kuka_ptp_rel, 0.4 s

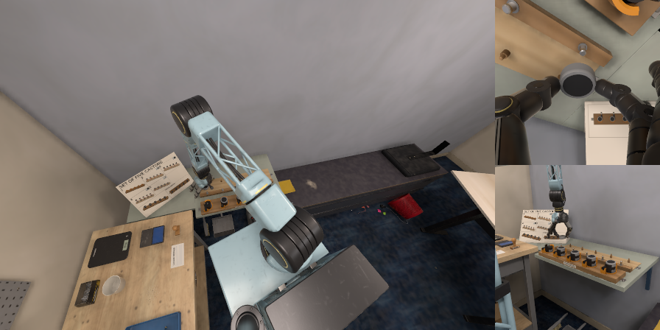R joints -13 68 0 101 3 -1 -93, 708 157 978, 21 5 -98, -24 97 0, 44, tips 0 -34 176, 30 97 175, 0 33 178, -30 97 175. Torso joints 905. Base. Camera 6 168 2049, 54 -28 -79, -47 -89 0

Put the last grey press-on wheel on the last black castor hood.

PTP_REL {A1 -4.68, A2 -1.35, A3 -0.75, A4 7.81, A5 9.15, A6 -6.07, A7 1.82}
GRIP(29.7)
SET_ring({ring_x 0.0, ring_y -1.0, ring_z 0.6})
